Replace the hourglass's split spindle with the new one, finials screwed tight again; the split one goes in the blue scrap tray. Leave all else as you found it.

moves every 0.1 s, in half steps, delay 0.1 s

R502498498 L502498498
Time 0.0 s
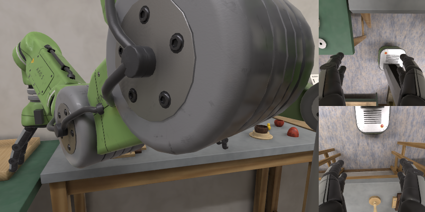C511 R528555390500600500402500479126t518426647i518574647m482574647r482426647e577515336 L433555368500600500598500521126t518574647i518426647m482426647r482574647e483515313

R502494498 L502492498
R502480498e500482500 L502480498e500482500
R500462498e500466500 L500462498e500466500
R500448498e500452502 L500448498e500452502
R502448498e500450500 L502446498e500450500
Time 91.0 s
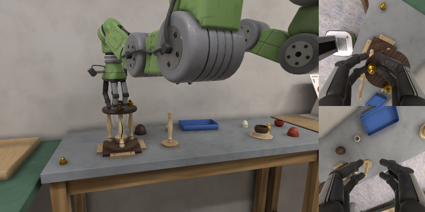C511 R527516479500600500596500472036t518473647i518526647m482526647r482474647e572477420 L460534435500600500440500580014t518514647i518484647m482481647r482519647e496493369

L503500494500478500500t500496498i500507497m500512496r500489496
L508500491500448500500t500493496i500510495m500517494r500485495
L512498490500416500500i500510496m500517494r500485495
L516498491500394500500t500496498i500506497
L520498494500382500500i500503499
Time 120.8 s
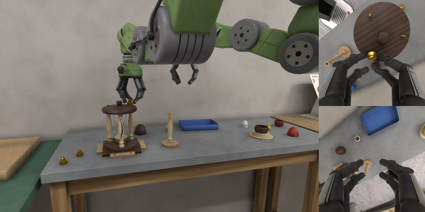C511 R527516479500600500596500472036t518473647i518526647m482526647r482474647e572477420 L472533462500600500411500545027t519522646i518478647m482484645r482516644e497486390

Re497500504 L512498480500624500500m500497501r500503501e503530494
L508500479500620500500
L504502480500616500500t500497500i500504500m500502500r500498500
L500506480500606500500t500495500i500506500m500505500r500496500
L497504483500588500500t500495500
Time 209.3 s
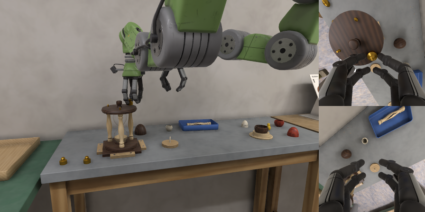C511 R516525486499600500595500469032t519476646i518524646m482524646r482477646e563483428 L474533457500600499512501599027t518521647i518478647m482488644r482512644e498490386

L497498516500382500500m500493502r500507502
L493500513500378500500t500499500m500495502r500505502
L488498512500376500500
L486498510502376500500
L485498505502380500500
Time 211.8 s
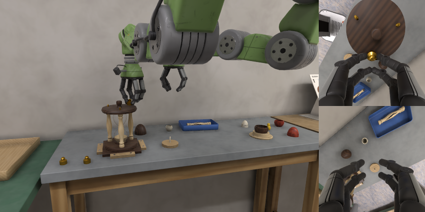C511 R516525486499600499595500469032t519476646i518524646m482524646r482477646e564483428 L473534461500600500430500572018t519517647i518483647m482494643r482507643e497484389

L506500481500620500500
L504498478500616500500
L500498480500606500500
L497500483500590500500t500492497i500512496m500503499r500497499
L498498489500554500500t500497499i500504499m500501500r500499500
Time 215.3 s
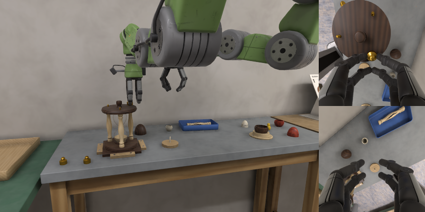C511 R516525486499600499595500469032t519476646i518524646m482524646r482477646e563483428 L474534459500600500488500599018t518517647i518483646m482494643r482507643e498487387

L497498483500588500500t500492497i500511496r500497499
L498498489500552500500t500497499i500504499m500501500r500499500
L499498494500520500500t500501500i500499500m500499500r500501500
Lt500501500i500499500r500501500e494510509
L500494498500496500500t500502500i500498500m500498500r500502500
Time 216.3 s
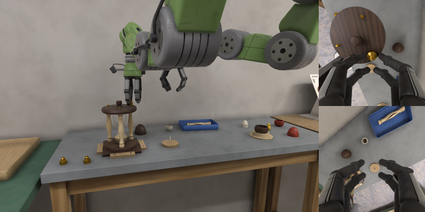C511 R516525486500600500595500469032t519476646i518524646m482524646r482477646e563483428 L474533458500600500493500600028t519523647i518478647m482488643r482512644e498489387

Re497500504 L493498513500376500500m500493502r500507502e493472513
L490500510500376500500m500495502r500505502
L486496510502376500500r500503501
L485498505502378500500
L484500501502384500500t500496500i500503500m500502500r500497500
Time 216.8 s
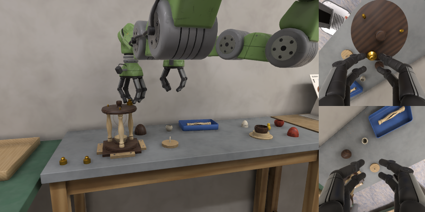C511 R516525486500600499595500469032t519476646i518524646m482524646r482477646e564482428 L471533462500600500408500539027t519522647i518478647m482479647r482521647e497483389

L484504497500396500500t500494500i500505500m500505500r500495500
L487504495500412500500t500494500i500505500r500495500
L493502497500446500500t500494500i500502500m500505500r500495500
Lt500500499i500500499m500505500r500496500
Lt500495498i500507498m500504498r500495498
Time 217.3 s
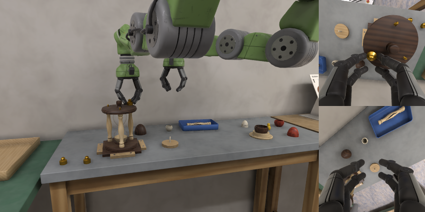C511 R516525486499600500595500469032t519476646i518524646m482524646r482477646e564482428 L468534462500600500405500468020t519517648i518481647m482484647r482515647e495478390

L503500496500500500500t500492496i500513495m500508496r500491496
Lt500489496i500517495m500511495r500488495
Lr500491496
L503498496502506500500t500489496i500515495
L507498497502530500500
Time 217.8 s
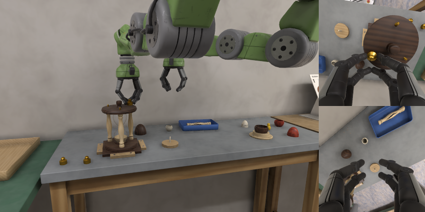C511 R516525486499600499595500469032t519476646i518524646m482524646r482477646e564482428 L468534462500600500405500468018t519517647i518483647m482493643r482506643e495478390

L511498498500558500500
L515500497500588500500
L517498495500608500500
L518498491500618500500
L517500487500622500500e507530495
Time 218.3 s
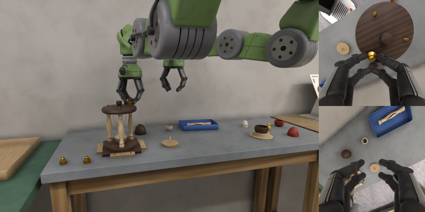C511 R516525486499600499595500469032t519476646i518524646m482524646r482477646e564482428 L471534462500600500406500535018t519516647i518482647m482493643r482506643e496481389

L516500483500624500500
L512498480500624500500
L506498479500622500500
L502500478500616500500
L500498480500606500500
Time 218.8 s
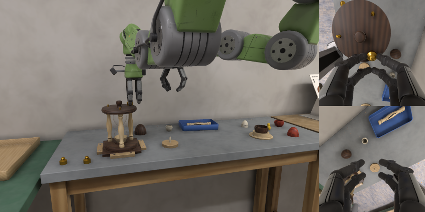C511 R516525486499600499595500469032t519476646i518524646m482524646r482477646e563483428 L474534459500600500488500599018t519517647i518483647m482493643r482506643e498489387

L497500483500590500500t500492497i500511496m500503499r500497499
L498500489500554500500t500497499i500504499m500501500r500499500
L499498494t500501500i500499500m500499500r500501500
L499496496t500501500i500499500m500499500r500501500
L500494498500494500500t500502500i500498500m500498500r500502500
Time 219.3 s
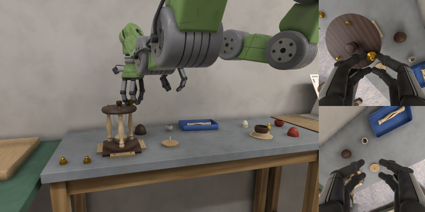C511 R516525486499600500595500469032t519476646i518524646m482524646r482477646e563483428 L474534456500600500539500592021t519518647i518482647m482492643r482507643e498492385

L502492502500472500500t500502500i500497500m500497500r500503500
L503492507500442500500t500504500i500496500m500493501r500507501
L502494511500412500500t500503500i500497500m500491502r500510502
L502496513500392500500t500501500i500499500m500491503r500510503e497478514
L497498514500382500500m500493502r500508502e495478515
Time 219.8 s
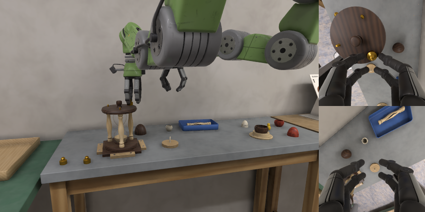C511 R516525486499600500595500469032t519476646i518524646m482524646r482477646e563483428 L474533458500600500493500600029t519522647i518478647m482485645r482515645e498489387

L493498515500378500500m500495501e493478517
L488498512500376500500r500503501
L486498508502376500500
L485498503502378502500
L484502501500384500500t500496500i500503500m500502501r500497500
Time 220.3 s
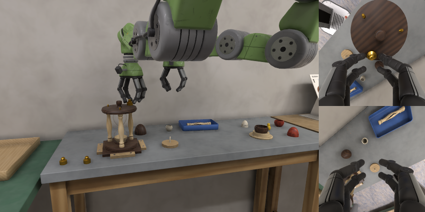C511 R516525486500600499595500469032t519476646i518524646m482524646r482477646e563483428 L471533462500600500408500539028t519522647i518478647m482479646r482521647e497483389

L484502497500394500500t500494500i500506500m500504501r500495500
L487504495500412500500t500494500r500494500
L493502497502446500500t500494500i500506500m500506500r500495500
Lt500498499i500502499m500503499
L501502496500496500500t500495498i500508497m500506498r500495498
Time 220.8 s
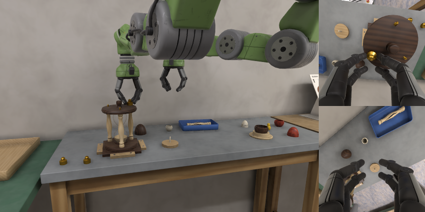C511 R516525486499600500595500469032t519476646i518524646m482524646r482477646e564483428 L468534462500600500406500467020t519517648i518481648m482484647r482515647e495478390

L502502498500506500500t500491496i500513495m500510496r500491496
L506500499500530500500t500488496i500517494m500512495r500488495
L511500498500560500500t500489496i500516494
L515500497500588500500t500488496i500516494
L519500496500608500500
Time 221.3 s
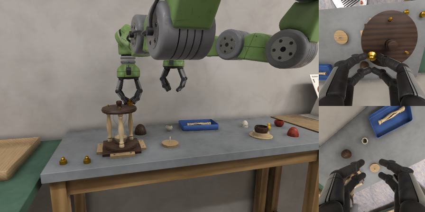C511 R516525486500600499595500469032t519476646i518524646m482524646r482477646e563483428 L469534462500600500400500495018t519516647i518482647m482493643r482506643e495479390

L520500492500618500500
L519500487500624500500
L516500483500624500500
L512500480500624500500
L508500479500622500500
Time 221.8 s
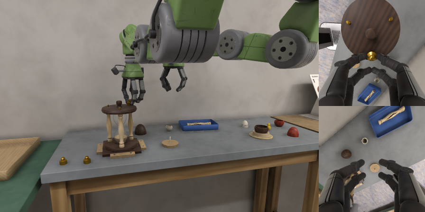C511 R516525486499600499595500469032t519476646i518524646m482524646r482477646e564483428 L474534460500600500447500585018t519516647i518482647m482493643r482506643e498485388

L504500478500616498500
L500500480500604498500
Re497498504 L497500483500588500500t500491497i500512496m500503499r500497499e496524499
L496500487500554500500t500497499i500504499m500501500r500499500
L499500494498520500500t500501500i500499500m500499500r500501500
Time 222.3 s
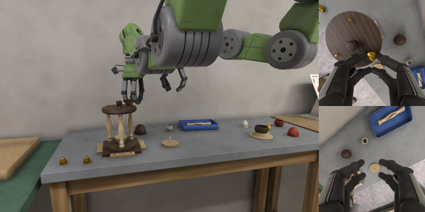C511 R516525486500600500595500469032t519476646i518524646m482524646r482477646e564482428 L474534456500600501536499593018t519516647i518482647m482493643r482506643e498492385

L499498496t500501500i500498500m500499500r500501500
L500496498500494500500t500501500i500498500m500498500r500502500
L500492502500470500500t500502500i500498500m500497500r500503500
L503490507500442500500t500505499i500495500m500493501r500508501
L502492511500412500500i500497500m500490502r500510502
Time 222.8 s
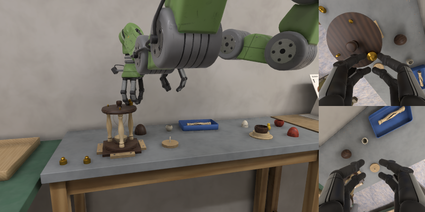C511 R516525486499600500595500469032t519476646i518524646m482524646r482477646e564482428 L474534457500600500526500596024t519520648i518480647m482491643r482509643e498492386

L502496513500392500500t500502499i500499500m500490502r500510502
L497498514500382500500m500493502r500507502
L493498515502378502500m500496502r500505502
L488498512502376502500m500497501r500503501
L486498510502376500500e490474510
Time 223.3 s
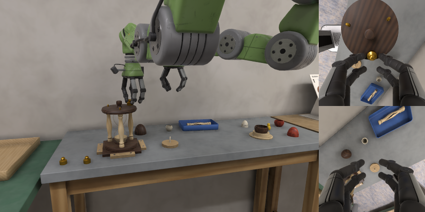C511 R516525486499600500595500469032t519476646i518524646m482524646r482477646e564482428 L473533461500600500434500575029t519523646i518478647m482479646r482520646e498485388

L485498503500378500500e488478510
L484500501500384500500t500498500i500503500m500503500r500497500
L484504497500394500500t500492500i500505500m500505500r500495500
L489504496502412500500t500490500i500505500
L493502495502446500500t500495500i500502500m500505500r500495500
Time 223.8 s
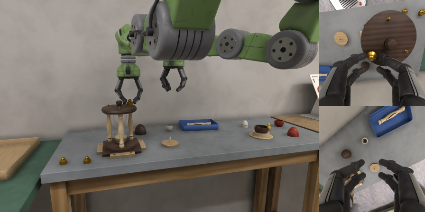C511 R516525486499600499595500469032t519476646i518524646m482524646r482477646e564482428 L469534462500600500402500483022t519518647i518480647m482481646r482518647e496479390

L499502496t500501500i500500499m500505500r500495500
Lt500497499i500503499m500501500r500499500
Lt500493498i500509497m500505498r500495498
Lt500489496i500513496m500509496r500491496
Lt500488496i500515495m500512495r500488495
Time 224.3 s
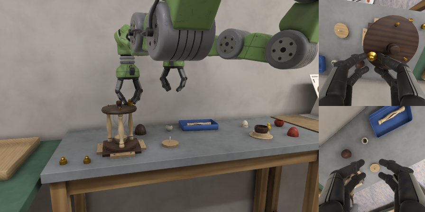C511 R516525486499600500595500469032t519476646i518524646m482524646r482477646e564482428 L468534462500600500405500467019t519517647i518482646m482487646r482513646e495478389

L502498498500504500500t500488495m500508496
L506498499500528500500m500504498r500495498
L511498498500558500500
L515498497500588500500
L519498496500608500500
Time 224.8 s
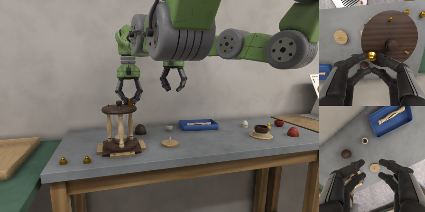C511 R516525486500600500595500469032t519476646i518524646m482524646r482477646e564482428 L469534462500600500400500495018t519516647i518482646m482493643r482506643e496479390

L520498492500618500500
L519498487500624500500
L516498483500624500500
L512498480500624500500
L508498479500620500500
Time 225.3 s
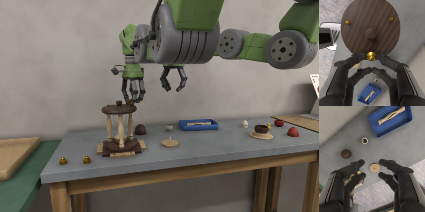C511 R516525486499600499595500469032t519476646i518524646m482524646r482477646e564482428 L474534460500600500447500585018t519516647i518482646m482493643r482506643e498485388

L504498478500616500500
L500498480500606500500
L497498483500588500500t500492497i500511496m500502499r500498499
L498498487500552500500t500497499i500504499m500501500r500499500
L499498494500520500500t500501500i500499500m500499500r500501500
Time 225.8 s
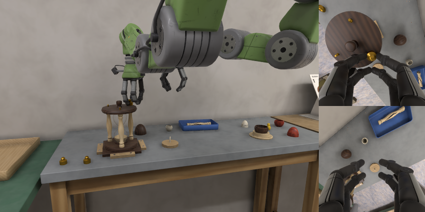C511 R516525486499600499595500469032t519476646i518524646m482524646r482477646e564482428 L474534456500600500535500594018t519516647i518482646m482493643r482506643e498491385

Re497498504 L499496496t500501500i500498500m500499500e497504507
L500494498500496500500t500501500i500498500m500498500r500502500
Re495504503 L502492500500470500500t500502500i500498500m500497500r500503500
L503492507500442500500t500504499i500496500m500493501r500508501
L502494511500412500500i500498500m500491502r500510502
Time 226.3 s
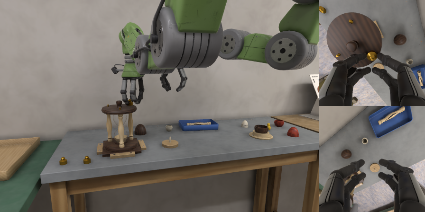C511 R516525486500600500595500469032t519476646i518524646m482524646r482477646e564482428 L474534457500600500526500597024t519519647i518479647m482490643r482509643e498492385

L499496514500392500500t499502500m500491503r500510503
L497498514500380500500m500493502r500507502
L493498513500378500500m500495501r500505501
L490498512500376500500m500497501
L486498510502376500500e490474510
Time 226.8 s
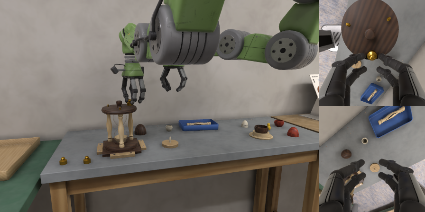C511 R516525486499600500595500469032t519476646i518524646m482524646r482477646e563483428 L473533461500600500434501575028t518522647i518478647m482480646r482520646e498484388

L485500503502378500500e490484510
L484500501500384500500t500496500i500503500m500502500r500498501
L484504497500396500500t500494500i500505500m500505500r500496501
L487504495500412500500i500505500
L493504495500446500500t500494500i500505500m500505500r500494500
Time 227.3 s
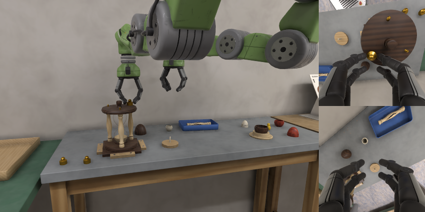C511 R516525486499600500595500469032t519476646i518524646m482524646r482477646e564482428 L469534462500600500401500483021t518518647i518480647m482481647r482519647e496479390

Lt500499500i500501500m500505500r500494500
Lt500497498i500504498m500503499r500496498
L503500496500506500500t500493497i500510496m500507497r500493497
L506500499500528500500t500489495i500515494m500511495r500489494
L511498498500558500500i500515495r500490496
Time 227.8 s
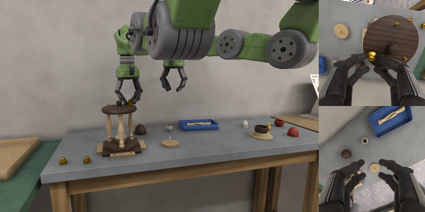C511 R516525486499600500595500469032t519476646i518524646m482524646r482477646e564482428 L468534462500600500404500471019t518517647i518481646m482488645r482511645e495478390

L515498497502588500500t500489496i500515495m500507497
L519498496502608500500
L520498492500618500500
L519498487500622500500
L516498483500624500500
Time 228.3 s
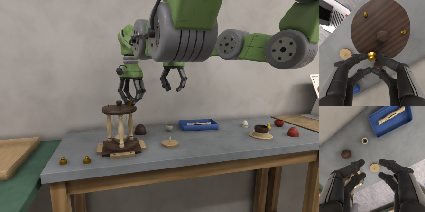C511 R516525486499600499595500469032t519476646i518524646m482524646r482477646e564482428 L472534462500600500416500554018t518516647i518482646m482493643r482506643e497482389

L512500480500624500500
L506498479500622500500
L504498478500616500500
L500498480500604500500
L497498483500590500500t500492497i500511496m500503499r500497499
